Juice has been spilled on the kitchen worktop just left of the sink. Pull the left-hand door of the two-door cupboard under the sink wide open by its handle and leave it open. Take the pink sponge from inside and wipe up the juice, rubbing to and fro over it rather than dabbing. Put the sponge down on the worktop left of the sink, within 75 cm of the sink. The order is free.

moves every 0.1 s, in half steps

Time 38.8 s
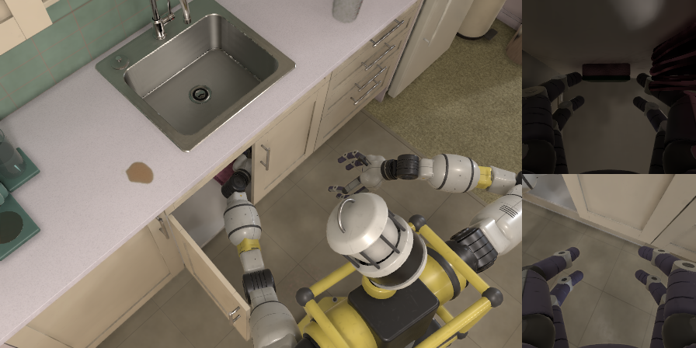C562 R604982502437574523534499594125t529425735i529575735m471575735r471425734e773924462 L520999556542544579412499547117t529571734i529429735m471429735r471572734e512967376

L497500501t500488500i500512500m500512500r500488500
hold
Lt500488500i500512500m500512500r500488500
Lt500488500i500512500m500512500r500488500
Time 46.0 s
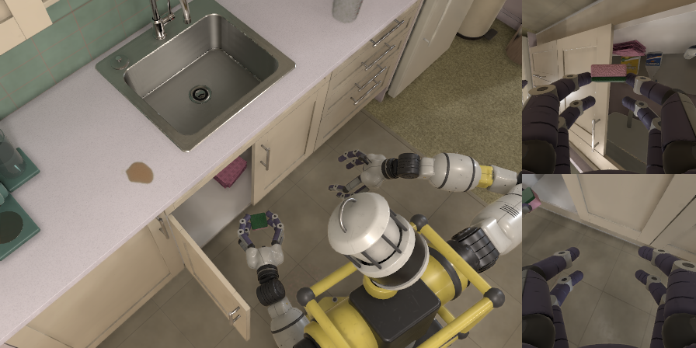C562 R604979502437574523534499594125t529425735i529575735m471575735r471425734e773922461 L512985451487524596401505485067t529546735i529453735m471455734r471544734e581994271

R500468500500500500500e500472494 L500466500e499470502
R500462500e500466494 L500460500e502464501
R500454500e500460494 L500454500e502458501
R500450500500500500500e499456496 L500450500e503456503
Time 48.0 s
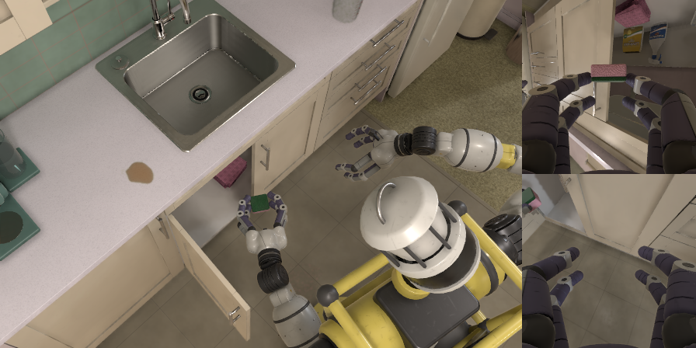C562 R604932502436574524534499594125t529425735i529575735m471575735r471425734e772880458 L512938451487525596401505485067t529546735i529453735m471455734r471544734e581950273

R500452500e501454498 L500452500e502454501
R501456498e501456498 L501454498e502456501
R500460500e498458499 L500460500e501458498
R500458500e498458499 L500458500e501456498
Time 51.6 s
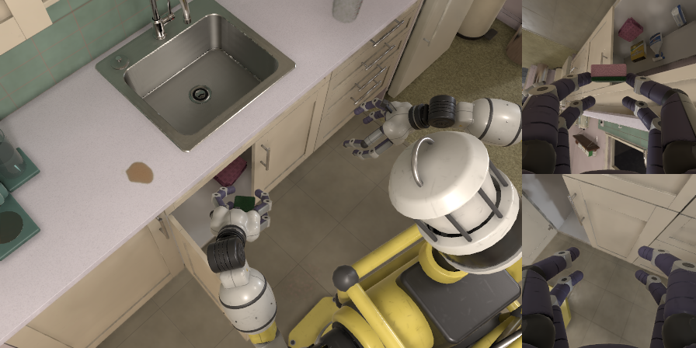C562 R604888502436573524534499594125t529425735i529575735m471575735r471425734e772833456 L498873423513562577401503514067t529546735i529453735m471455734r471544734e531909294

L434416464485526506500
L434416471490522503500
L435414475495518502500e365450555
L438414483499510502500e350444511
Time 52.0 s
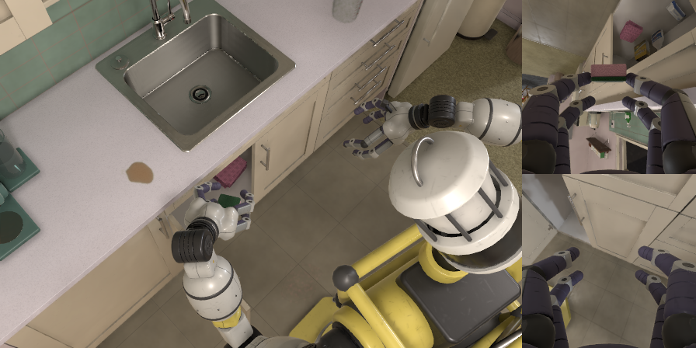C562 R604888502436574524534499594125t529425735i529575735m471575735r471425734e772833456 L485856417522567570404501529067t529546735i529453735m471455734r471545734e503900309

L439410485502504501500e334438472
L441408488505496498500e336432447
L443410493510490497500e357430436
L442414501512484496500e375430427
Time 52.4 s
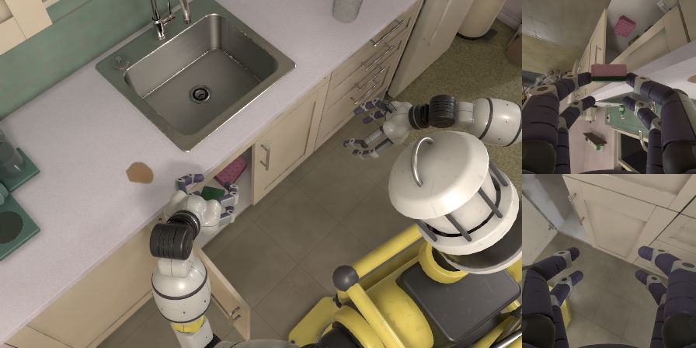C562 R604888502436573523534499594125t529425735i529575735m471575735r471425734e772833456 L472836415520566573403501525067t529546735i529453735m471455734r471545734e470887301

L435416509514478496500e386426420
L430430520517476495500e411434422
L423440533520474496500e447458450
L416462541520476498500e489492483
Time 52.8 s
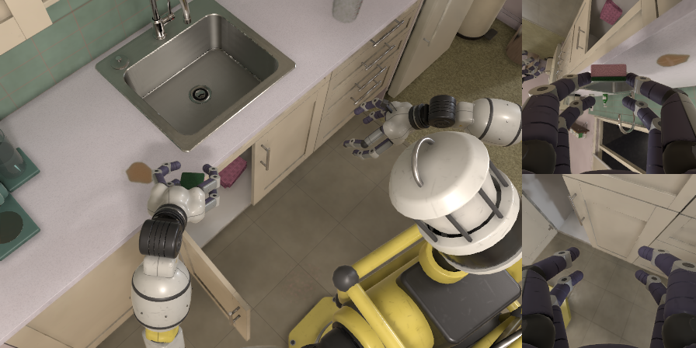C562 R604887502436573524534499594125t529425735i529575735m471575735r471425734e772833456 L457822420508559580400502508067t529546735i529453735m471455734r471545734e450872289

L411478548519476500500e513512505
L410498551518478502500
L414514553516480503500
L419538550513482505500
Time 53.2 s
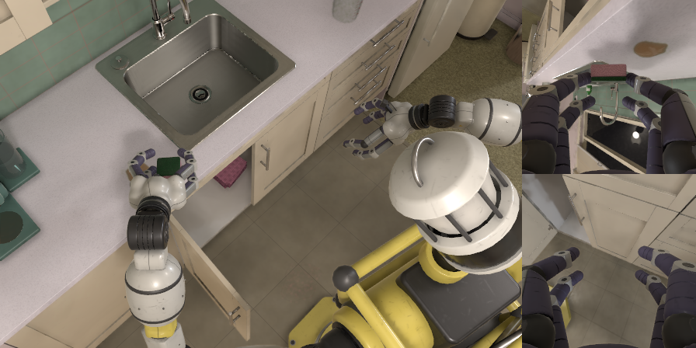C562 R604888502437574524534499594125t529425735i529575735m471575735r471425734e772833456 L439822431497552586400501496067t529546735i529453735m471455734r471545734e452874291

L432552542511484506500
L452558528509486505500
L474552514508490503500
L490542505
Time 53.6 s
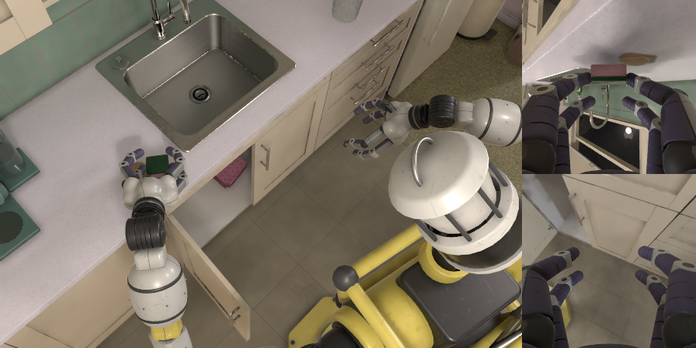C562 R604887502436574523534499594125t529425735i529575735m471575735r471425734e772833456 L430832437491548587401500490067t529546735i529453735m471455734r471545734e458880288

L496530501
L497516501
hold
hold
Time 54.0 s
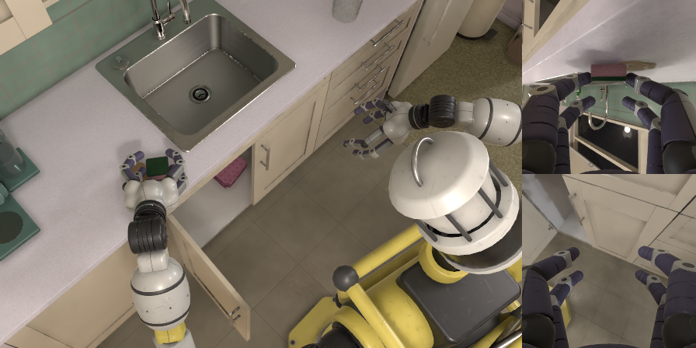C562 R604887502436574524534499594125t529425735i529575735m471575735r471425734e772833456 L430835437490547588401499489067t529546735i529453735m471455734r471545734e461882286

hold
L498502499
L490504499
L478504497
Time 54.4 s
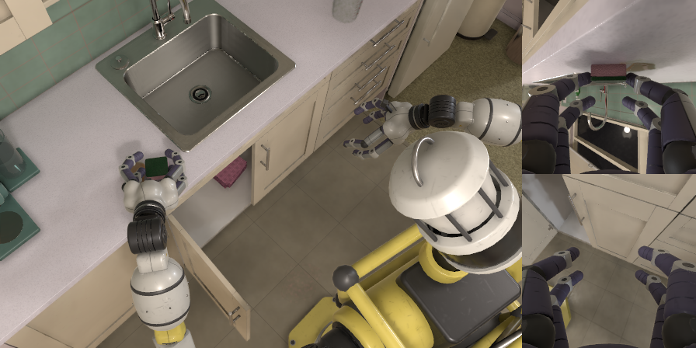C562 R604887502436574524534499594125t529425735i529575735m471575735r471425734e772833456 L429836437489547588401499488067t529546735i529453735m471455734r471545734e461882286

L472504496
L471506498
L471508498
L472506496
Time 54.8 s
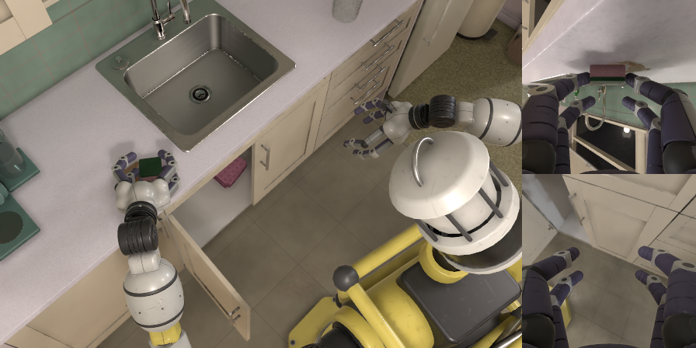C562 R604887502436573524534499594125t529425735i529575735m471575735r471425734e772833456 L423836436490547588401500489068t529545735i529451735m471455734r471545734e459881285

L470506496
L467504497
L467504497
L470506496
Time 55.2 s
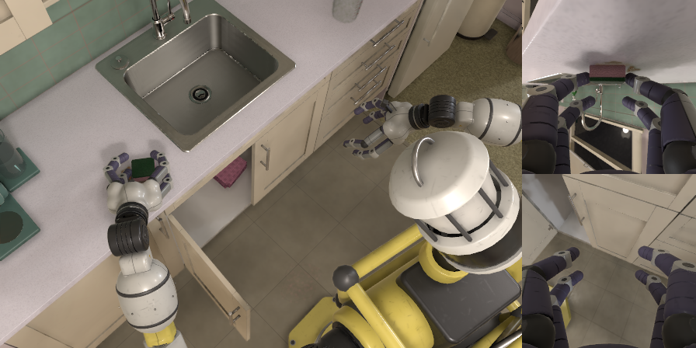C562 R604887502436573524534499594125t529425735i529575735m471575735r471425734e772833456 L417836436490547588401500489069t529545735i529450735m471455734r471545734e458880284

L470506496
L469506498
L467504497
L471504498
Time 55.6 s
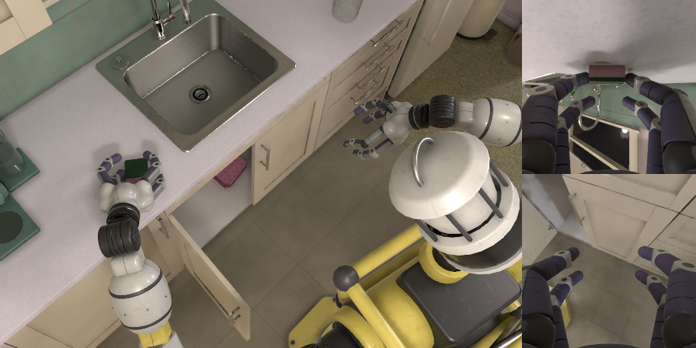C562 R604887502436573524534499594125t529425735i529575735m471575735r471425734e772833456 L413836435491547588401500489070t529545735i529449735m471455734r471545734e456878284

L490504499
L512504502
L532506505i500506499
L547504506
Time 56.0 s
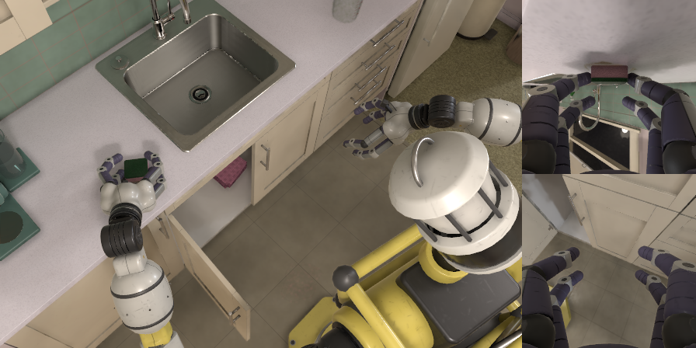C562 R604887502436574523534499594125t529425735i529575735m471575735r471425734e772833456 L415837435490547588401499488070t529548735i529453735m471455734r471545734e456879284

R500500500 L549504506499500502500
L536504506
L503506503
L472506496
